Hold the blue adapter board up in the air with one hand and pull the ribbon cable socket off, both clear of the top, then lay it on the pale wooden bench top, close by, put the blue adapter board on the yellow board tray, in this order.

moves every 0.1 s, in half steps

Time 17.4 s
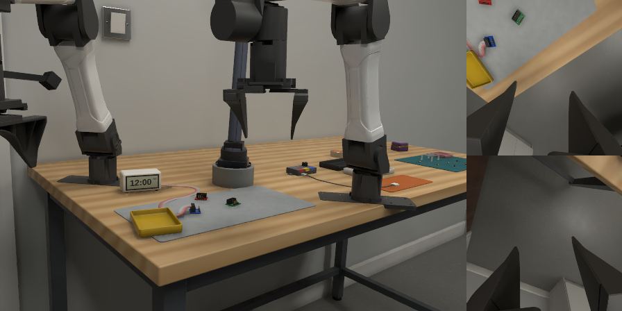C510 R416537404501600502599499488075 L515526427501600501599499487075

hold
R506500504500496500500 L510500498
R519502510501488502496 L525500492
R534504517501478504500 L547500488
R552506523501468504496 L569498484
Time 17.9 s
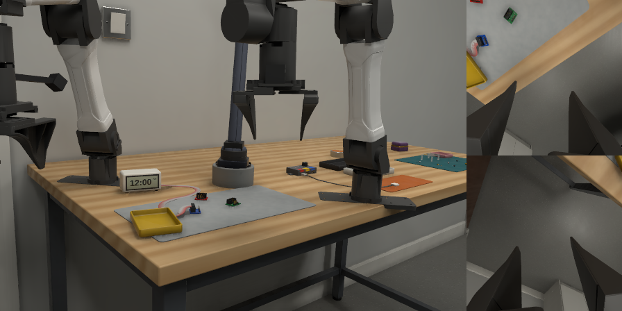C510 R420538406499600504600501497067 L521526425502600502599498487075

R562504527501462504500 L581496481
R563504529502460506497 L582496479
R563504529502458506500 L584498478
R566506530502458506497 L586500477
R566508530502458506500 L584500480
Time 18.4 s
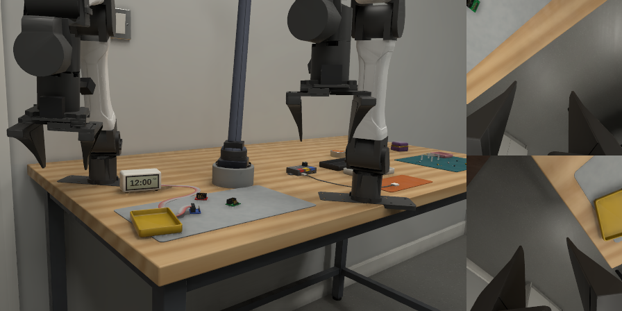C510 R435539413495600505596504529061 L540526420501600502599499487075

R566508532502458506497 L584498478
R564508533502458506500 L573498482
R564510531502460506497 L556500484
R563512529502460506500 L538500492
R563510529501458504497 L520500496
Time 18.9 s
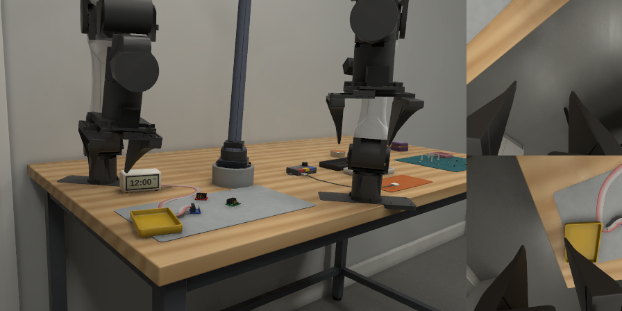C510 R450542420489599505581506558052 L553526417501600502599499487075

R561510530501458504500
R558514529502458506497
R556516528500458506500
R555518526502458506497
R553520525503458507500
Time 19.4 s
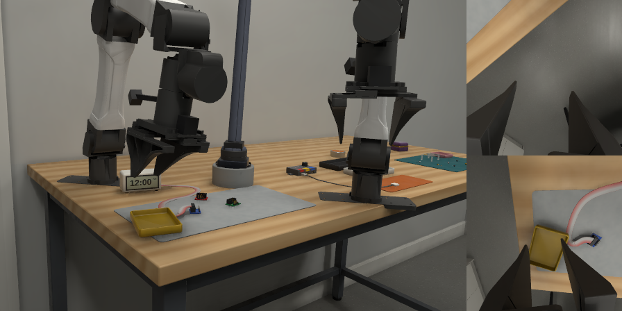C510 R464545426485599501557508582046 L554526417501600502599499487075

R551520525505460507497
R548520524505460507500
R547518520502458506500
R546518519502458506500
R543516517502458506500
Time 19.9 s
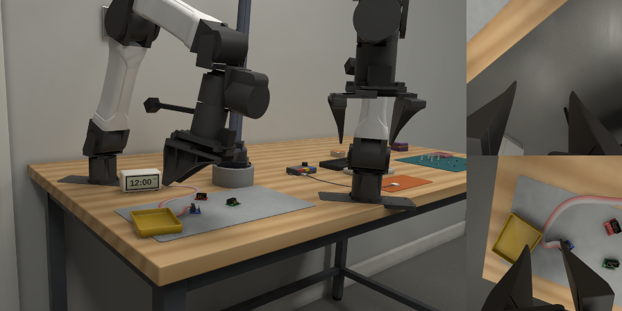C510 R474549432480598499528507596043 L554526417501600502599499487075

R540516514502458506500
R537514513502458506500
R535514512501460504500
R532514509501458504500
R526514507501464504500
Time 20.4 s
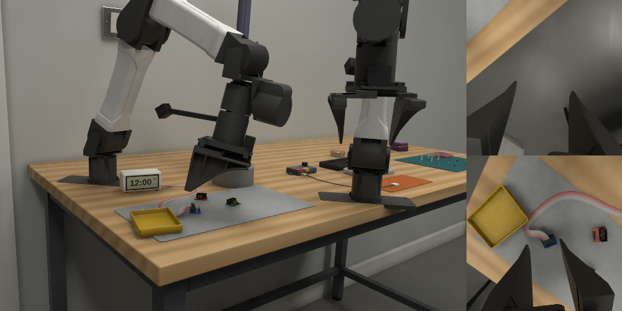C510 R482552435478597493495506600043 L554526417501600502599499487075

R519512505502470506500
R510510505501482504500
hold
hold
R500504500501498502500
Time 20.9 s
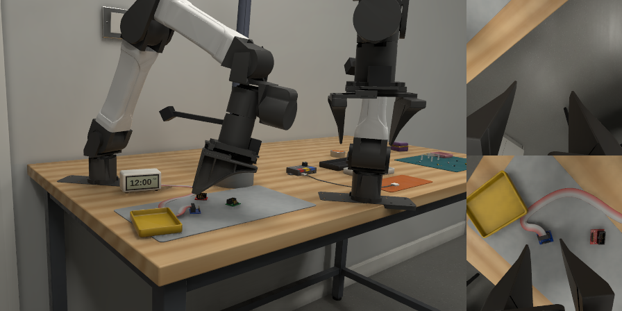C510 R484553435478597492485505599043 L554526417501600502599499487075

R500504500501498502497
R503508501501496504500
R504516500506492504500
R507526497509488507500
R509534496511486506500
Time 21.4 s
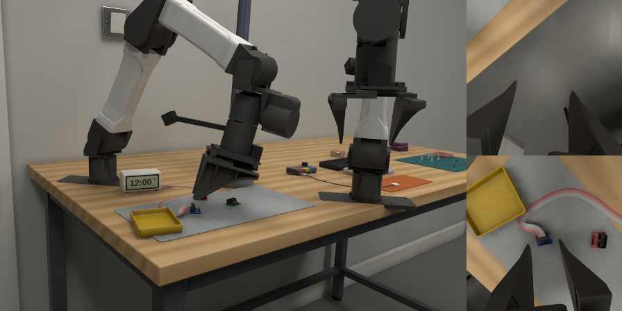C510 R485556435475597495480500598040 L554526417501600502599499487075

R507536495509488505500
R506536500506492504497
R502532499503496503497
R498526501
R496518501503500501500
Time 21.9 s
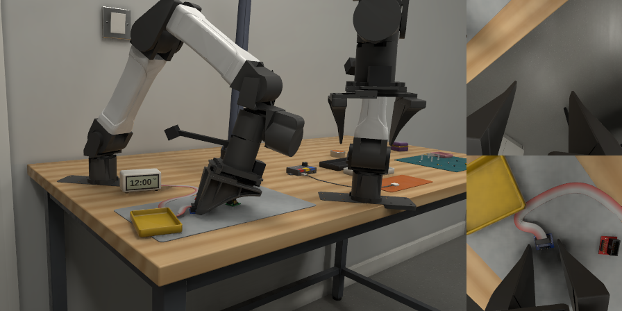C510 R486562435473596497476497597037 L554526417501600502599499487075

R499512503503500501489
hold
R500512500500498500496
hold
hold
hold
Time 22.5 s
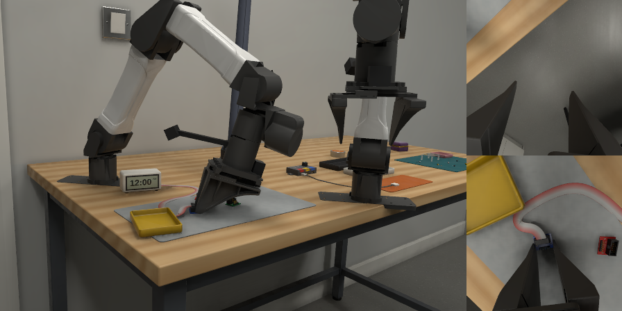C510 R486562435473596497476496597024 L554526417501600502599499487075

R500512500501500502508
hold
hold
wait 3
R498512501503500501493
hold
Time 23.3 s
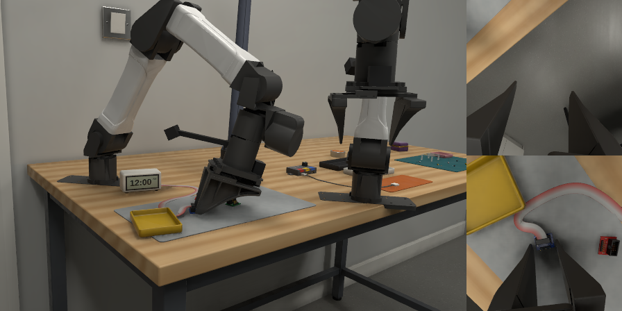C510 R485562435473596497476496597031 L554526417501600502599499487075

hold
hold
R500512500500500500497
hold
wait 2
R500512500500500500508
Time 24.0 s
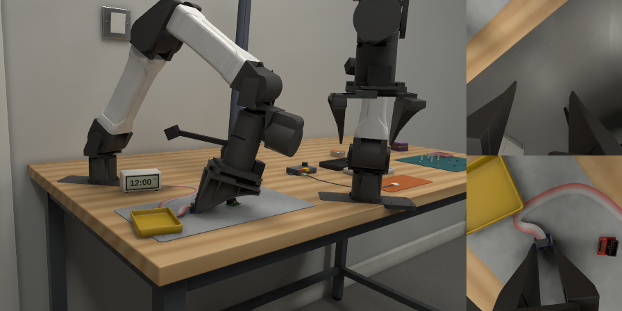C510 R485562435473596497476496597024 L554526417501600502599499487075

hold
hold
hold
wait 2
R499512503503500501493
hold
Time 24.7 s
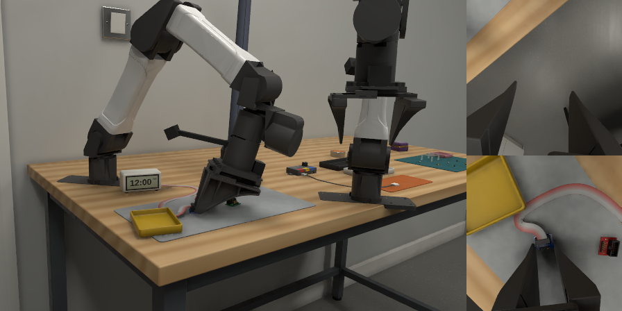C510 R485562435472596496476497597026 L554526417501600502599499487075

hold
R501512502502500499500
R501512502502500499497
hold
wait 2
R501512502502500499508
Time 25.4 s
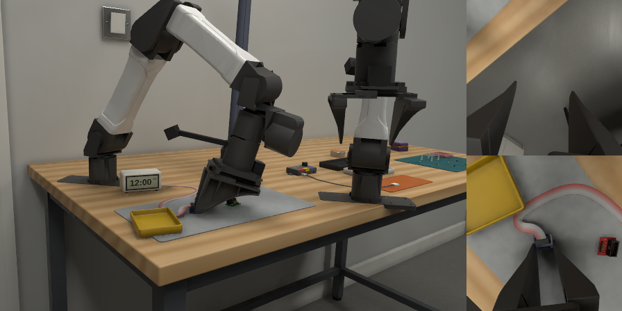C510 R485562435473596497476496597024 L554526417501600502599499487075

hold
R501512502
hold
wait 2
R500512504503500501493
hold
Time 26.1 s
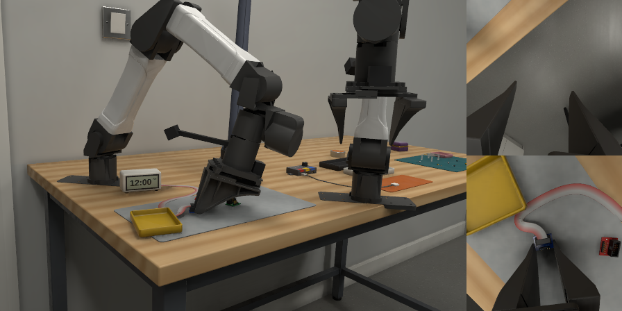C510 R485562435472596496476497597025 L554526417501600502599499487075

hold
hold
R501512504504500499497
hold
R501512504502500499500
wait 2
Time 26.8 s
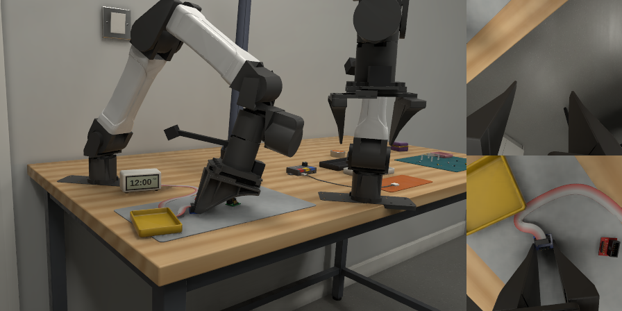C510 R485562435473596496476497597024 L554526417501600502599499487075

R501512502502500499508
hold
hold
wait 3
R500512504504502499493
hold
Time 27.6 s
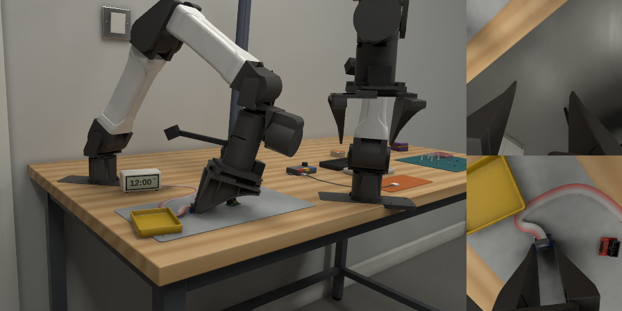C510 R485562434473596496476497597025 L554526417501600502599499487075

hold
R501512504502500499500
R501512504502500499497
hold
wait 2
R501512502502502499508
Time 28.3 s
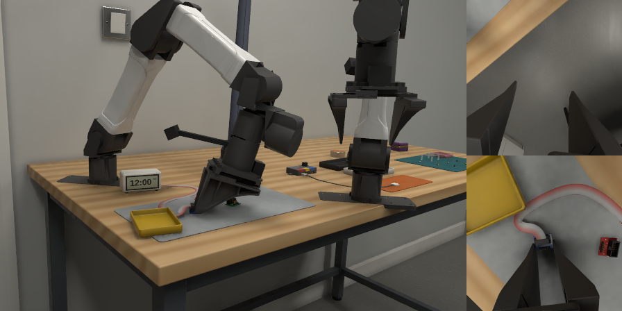C510 R485562435472596496476497597024 L554526417501600502599499487075

hold
R501512504502500499500
hold
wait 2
R500512504502502499493
hold
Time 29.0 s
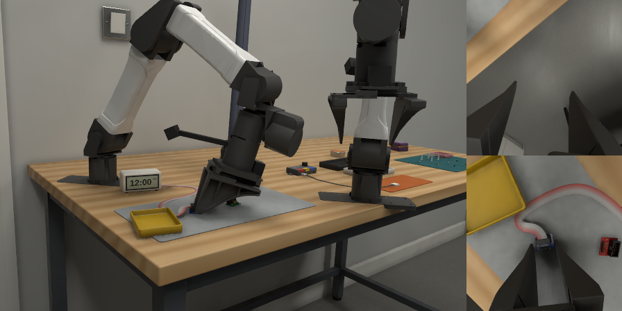C510 R485562435473596496476497597025 L554526417501600502599499487075

hold
hold
R501512502502500499497
hold
R503512501502500499500
hold
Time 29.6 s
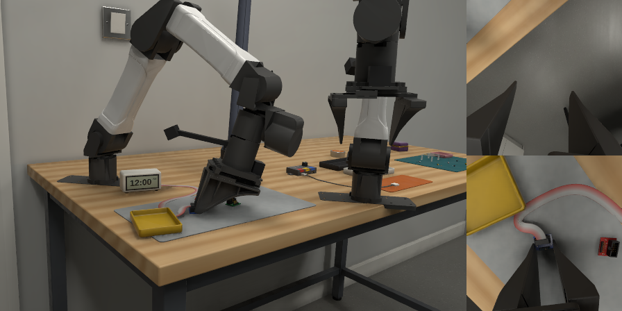C510 R485562435472596497476497597024 L554526417501600502599499487075

hold
R503498501502500499494
R503486501502502499490
R504470505504510500490
R504460505506522498490
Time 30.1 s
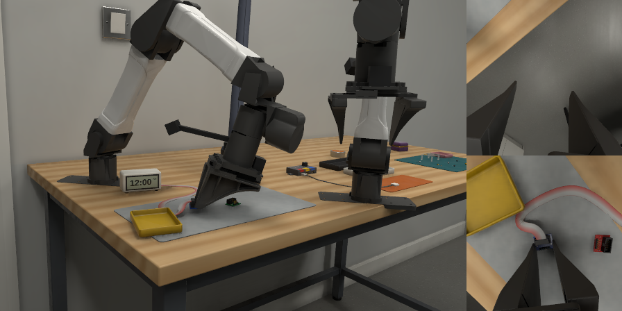C510 R485560435472596498478495597024 L554526417501600502599499487075

R504456505507532497500 L500498500496502501500
R502460506508540499500 L498498501493504503496
R502466506510542498500 L498496501490508506500
R502470506509544496500 L494494502486512508497
R501472504508542493500 L487494505482516509500
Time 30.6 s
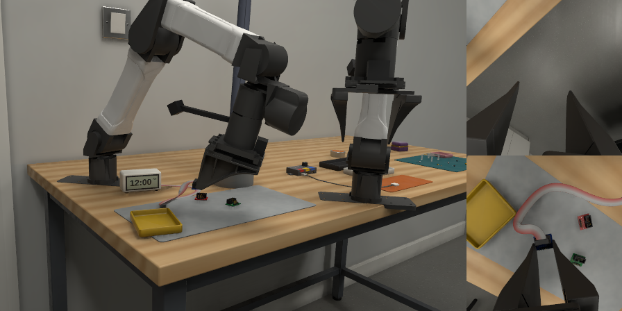C510 R486550437477596514510488599024 L553525417497600495598502482068

R501472502505542491500 L481494507480516510497
R498474501505542490500 L478492509483516511500
R498470501504544488500 L475492508483516511496
R497468499503544486500 L473492508483516511500
R497468497503542486500 L470494512483516511497
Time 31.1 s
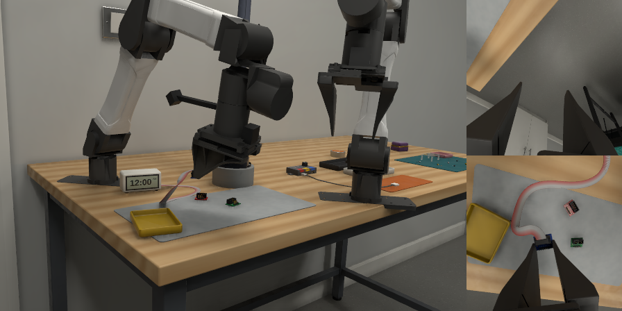C510 R486546437490597523539483591024 L548524418489598483595506470061

R496472495504542488500 L466492513483516511500
R494476496507542491500 L465492514482516509497
R490478497510544492500 L461492515480516510500
R490478497510542492500 L459494516483516511497
R490478495510542492500 L455494516483516511500
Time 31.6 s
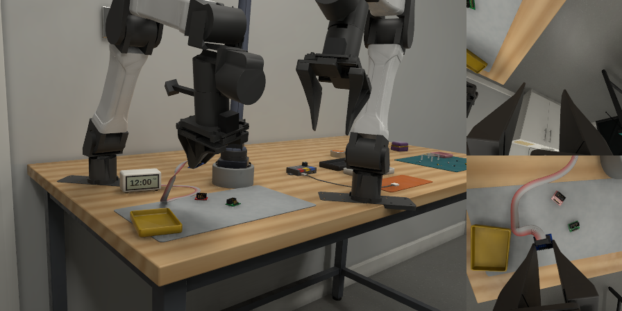C510 R484540436507595529567474569024 L538522422476593470589509456052

R490478495510542494500 L454494514482514509497
R489480494512542493500 L453492516482514509500
R489482494515542494500 L453492516482516509497
R487482494516542496500 L453494516483516511500
R487484494516542496500 L451496517483516511497
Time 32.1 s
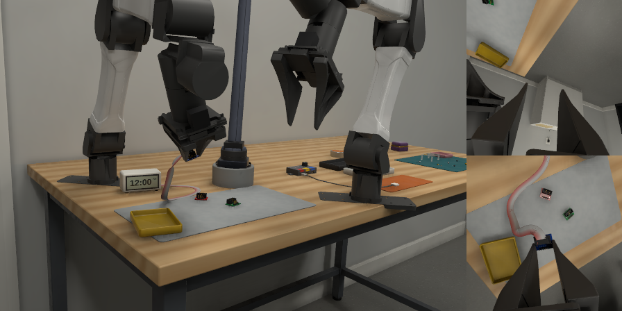C510 R482537434521591535584465541024 L527520425465585461582508444043

R487484494516542496500 L448496516483514511500
R486484492516542498500 L444496516480514510497
R486486492516542498500 L443494514480514510500
R484488493519540499500 L443492514482516509496
R485488495519540499500 L442492512483516511500
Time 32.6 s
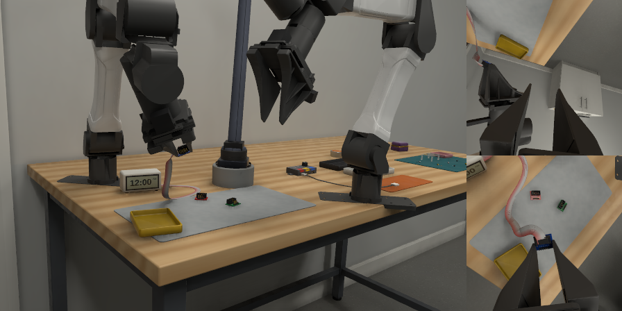C510 R478534432534586538592461506024 L514518429453576455574506433036

R486488492519540499500 L442494510483514511500
R484490493522540500500 L440498511482514509500
R484492493522540500500 L439498509482516509495
R484492493522538500500 L443500507482516509500
R486492492522538500500 L444502505482516509500
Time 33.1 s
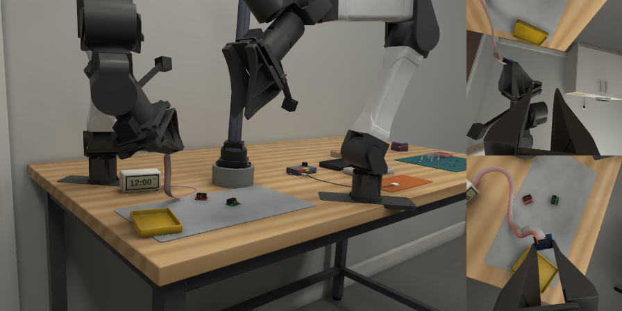C510 R475533430544581539589463475024 L502517430442566451566502425031

R486492491522538502500 L444504505482516509500
R486492491522538502500 L441504504482516509500
R486492491522538502500 L443504503482516509500
R486492491522540500500 L442504499482516509500
R484492491520540501500 L445504496482516509500
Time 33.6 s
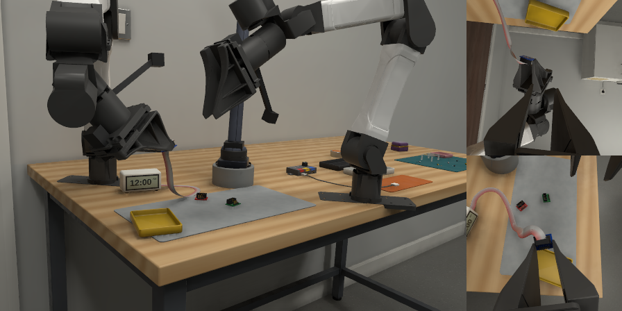C510 R472532428554575538578472443024 L489517431431554451556496417031

R483492489517540500500 L448504493482514509500
R483494489515542500500 L450506494482514509500
R485494489513542501500 L451508496482516509500
R486496491511534500500 L460508496485514506500
R491496493506524500500 L473506496491510504500
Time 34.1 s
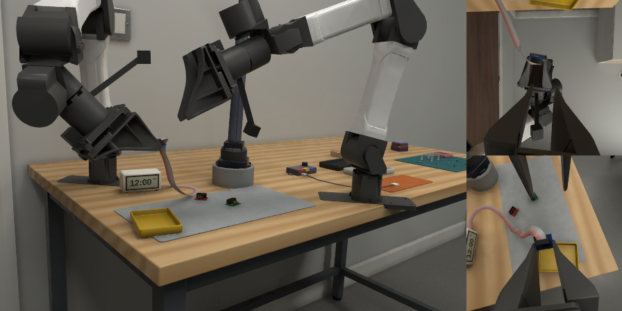C510 R468531425564572527555482418024 L477518429422541452547488413031

R496496495504514499500 L484504498
R499496498
hold
hold
L489512500501500497500
L478520498503500497497
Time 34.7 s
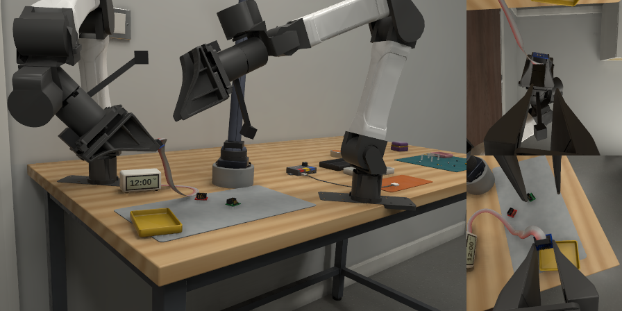C510 R467532425565571526552483416024 L476518429421540453546487412031

L467528493507498495500
L460530492507498495500
L460524492
L467518487
L475512491
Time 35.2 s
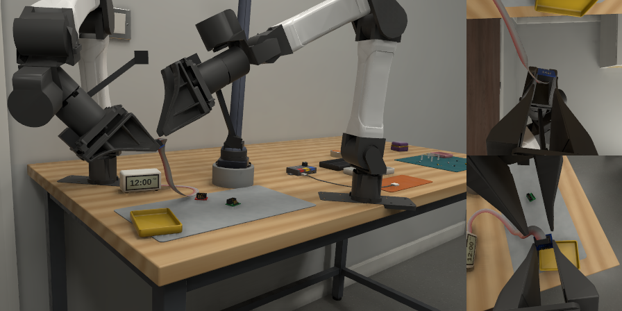C510 R467532425565571526552483416024 L468525427423544454547489412028

L481508490
hold
hold
L497500497
hold
L497498497500500500490
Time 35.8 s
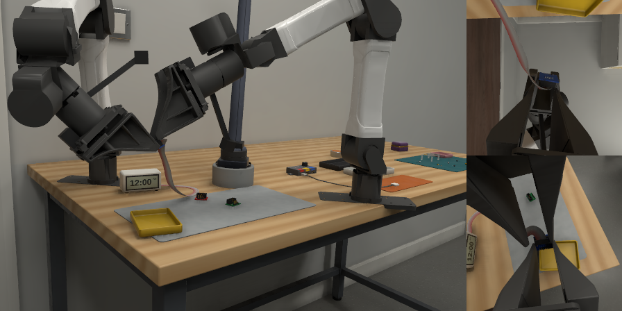C510 R467532425565571526552483416024 L466527426423544454547489412028

hold
hold
hold
L497502499
L501510497
L503516497
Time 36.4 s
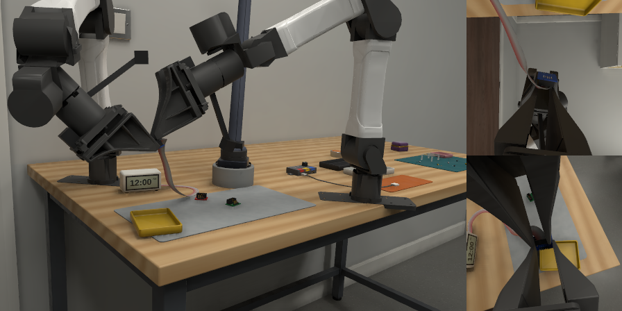C510 R467532425565571526552483416024 L466526425423544453547489412018

L506518498501500497500
L504514499
L504514499500500496482
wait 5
R499500498500500500500 L495492498500500504500
R499506498499498503500 L486470497496500512500
R497512497 L482456492497498519500
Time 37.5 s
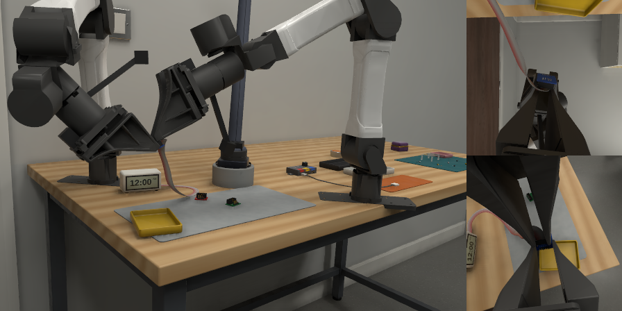C510 R468532425565571526552483417024 L466527425423543454547489412016

R497516497500498504500 L477442490499496526500
R497516497498498505500 L474436493501496530500
R495518498 L473430491502496532500
L471430492491502527500
L472430494480506521500
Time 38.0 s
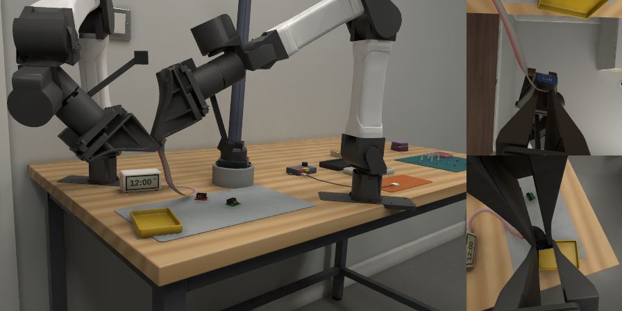C510 R467532425565572526552483416024 L466527425423543453549494413016

L472430494474508517500
L473430491477506518500
L473430491490500523500
L472430489502494532500
L473430491508492536500
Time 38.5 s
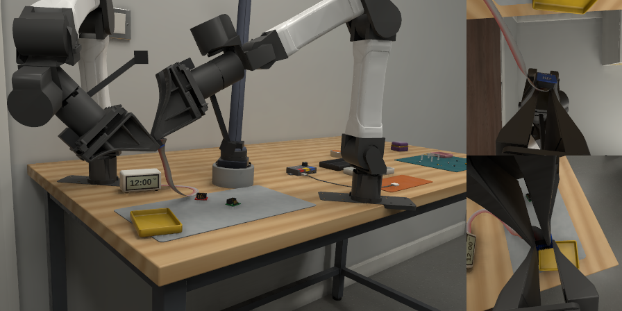C510 R468532425565571526552483416024 L466526425423542453546488412016

L471430492507494534500
L472432494496500527500
L473432496482506520500
L472432494476508516500
L472432494476506516500
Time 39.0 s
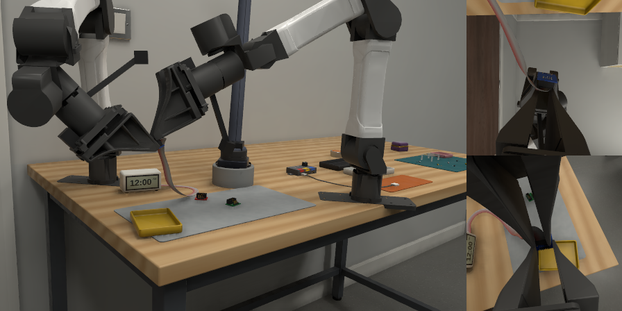C510 R468532425565571526552483416024 L465526425422542453546488412016

L473432491490500523500
L473432491502496532500
L473432491509494535500
L474434495509494533500
L483452494505496524500
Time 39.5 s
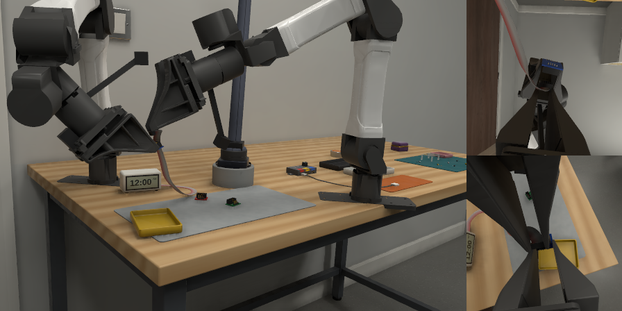C510 R467532425564572525553482417024 L464521424420537453549495413016

hold
hold
hold
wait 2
R497516499501498508500 L506488498504498499500
R499518496500498511500 L516492496508498493500
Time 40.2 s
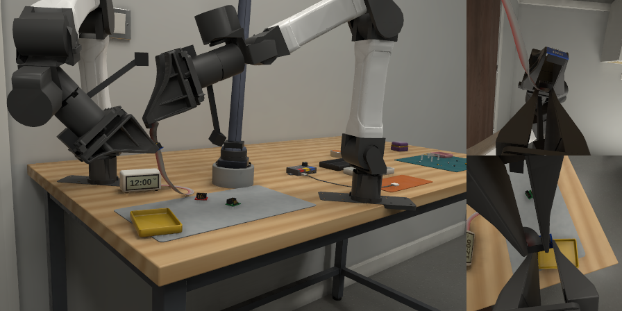C510 R467533425563573526553483417024 L463519424419534452550498414016

R501520491497496514500 L533502491512500482500
R501518487495496515500 L547512484516500474500
R502520484494496517500 L557526471521500470500
R502520484496498517500 L561536463521498470500
R502524484496498517500 L563548454520498469500
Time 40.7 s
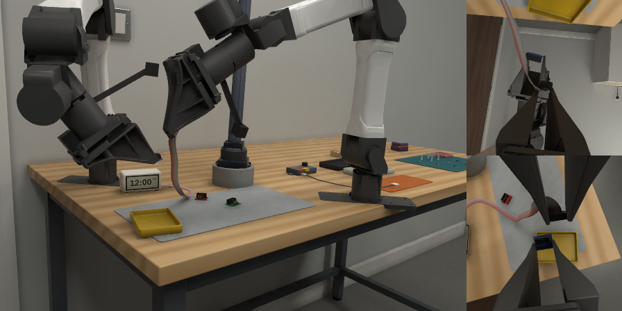C510 R467537422554581525557488419024 L474524420428556458550500414016

R502526484496498517500 L565560451519500467500
R501528487494496517500 L563570452521500466500
R501530487494496517500 L562578454521500466500
R501530487496496517500 L555582459521500466500
R504530488497498519500 L547584467522500468500
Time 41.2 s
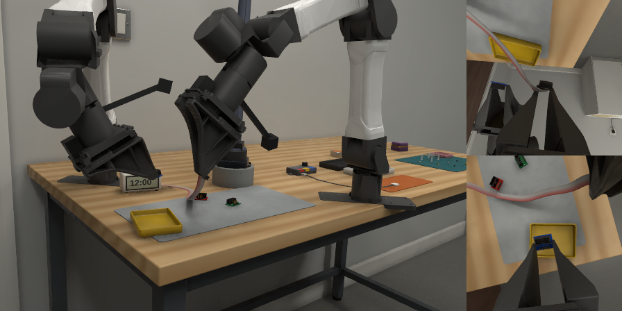C510 R468543420543587523560492420024 L487539410445577468551500414016

R504530488496498517500 L537586479520498469500
R502530489494496517500 L529586491519498471500
R500532489496496517500 L517578500514500480500
R501532491496498517500 L509564501
R502526493497498514500 L504548500503500497500
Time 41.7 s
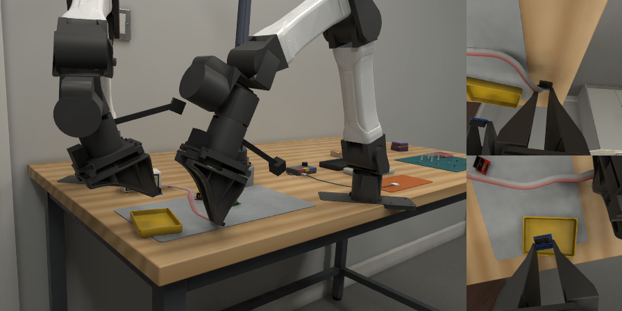C510 R468550418529593521563498422024 L494559407463591479551501414016

R502520495497498510500 L504538500
L504530500501500497500
R501508497500500504500 L504522500
R500504500
L506520498
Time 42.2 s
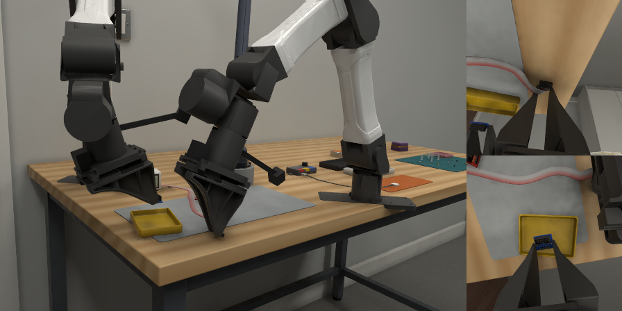C510 R468552417524595520564500423024 L494562407463591479551501414016

R501504497500500500500
hold
R503502501 L504520500501500497518
hold
hold
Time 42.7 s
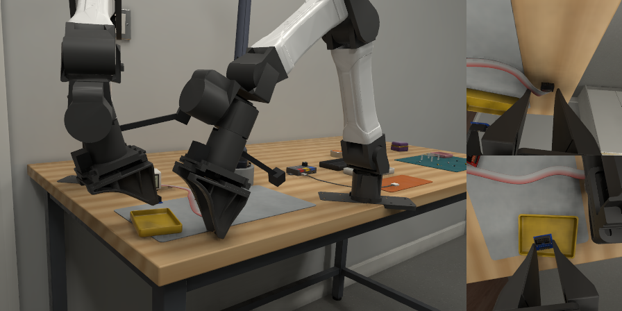C510 R468553417524595520564500423024 L494562407463591479551501414034

hold
hold
hold
L504516499
L508502499
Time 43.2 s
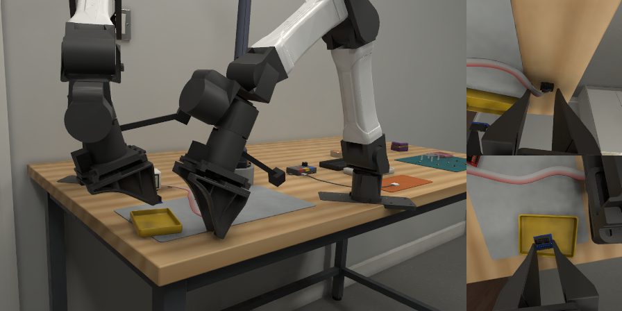C510 R468553417524595520564500423024 L494562407463591479551501414034

R502504499 L513486499
R502512499 L520460501
R503522501 L524430501
R501534504 L539412500
R500538504 L555412502
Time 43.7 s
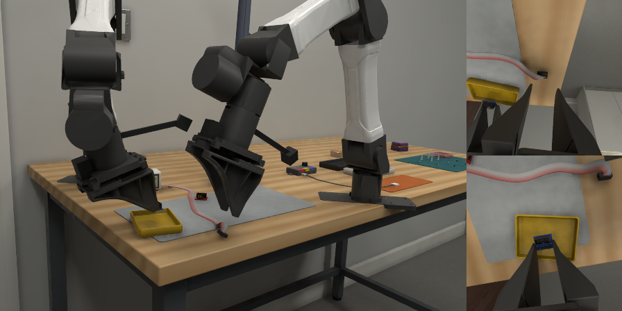C510 R468557417524595520563500423024 L501551408465591480551501414034

R500536504 L574418508
R504530505 L579428514
R501524502 L571444517
R501518502 L553460514
R501512504503500501500 L529478508
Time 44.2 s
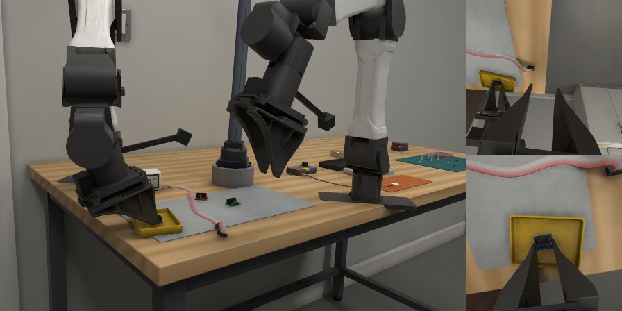C510 R468561417524595520564500423024 L515537410464591480551501414034

L515492505
hold
hold
hold
L503496501
